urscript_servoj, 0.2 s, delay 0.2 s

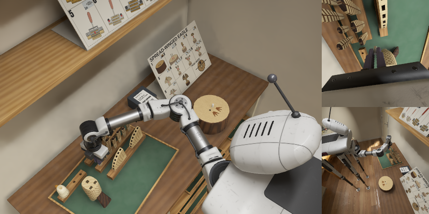R joints 33 102 -91 94 -79 88 -36, 766 138 999, 1 1 -100, -99 -11 -2, 8. Torso joints 671. Base. Camera 118 504 2209, 39 -49 -78, -79 -61 -1
servoj([0.5736, 1.7731, -1.5825, 1.6340, -1.3753, 1.5288, -0.6255])
rq_move(235)
set_torso([0.671])
set_base([0.000, 0.000, 0.0000])

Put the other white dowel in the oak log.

servoj([0.9304, 1.7969, -1.4834, 1.8903, -1.3203, 1.5750, -0.7024])
rq_move(254)
set_base([0.000, 0.000, 0.0001])
